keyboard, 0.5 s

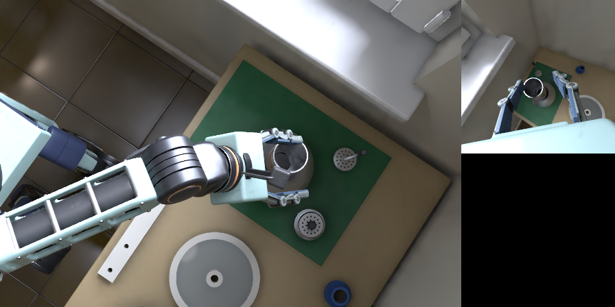R 111 960 57, 61 79 6, 10 -1 -99, 74. Base. Camera 1345, 1 100 8, 100 -1 0

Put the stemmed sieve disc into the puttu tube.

> d89 f38 s22 q18 l1 x25
